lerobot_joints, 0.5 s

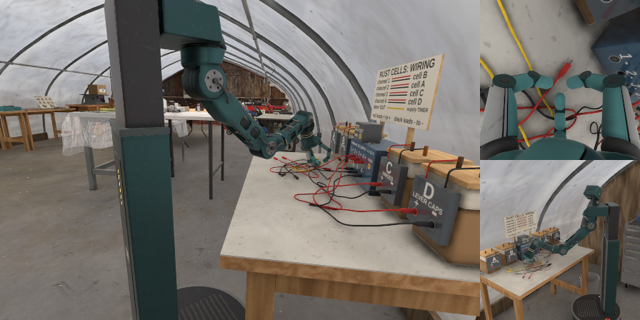R joints -7 43 76 9 -85 112, 687 23 31, 32 -43 -84, -44 -86 27, 25, tips 0 -21 136, 18 10 136, -18 10 136. Torso joints 537. Base. Camera -232 -694 327, 52 82 -25, 84 -53 2
{"j1.pos": -6.8, "j2.pos": 43.3, "j3.pos": 76.0, "j4.pos": 9.3, "j5.pos": -85.3, "j6.pos": 112.0, "grip.pos": 17, "thumb_x.pos": 0.0, "thumb_y.pos": -21.4, "thumb_z.pos": 136.3, "index_x.pos": 17.6, "index_y.pos": 10.2, "index_z.pos": 136.4, "middle_x.pos": -18.1, "middle_y.pos": 10.4, "middle_z.pos": 136.1, "t1.pos": 536.7, "forward.pos": 0.0, "left.pos": 0.0, "turn_left.pos": 0.0}

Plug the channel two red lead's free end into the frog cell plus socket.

{"j1.pos": -4.3, "j2.pos": 43.8, "j3.pos": 69.2, "j4.pos": 12.0, "j5.pos": -80.0, "j6.pos": 106.9, "grip.pos": 17, "thumb_x.pos": 0.0, "thumb_y.pos": -21.6, "thumb_z.pos": 136.7, "index_x.pos": 17.7, "index_y.pos": 9.7, "index_z.pos": 136.7, "middle_x.pos": -17.7, "middle_y.pos": 10.5, "middle_z.pos": 136.0, "t1.pos": 536.8, "forward.pos": 0.0, "left.pos": 0.0, "turn_left.pos": 0.0}
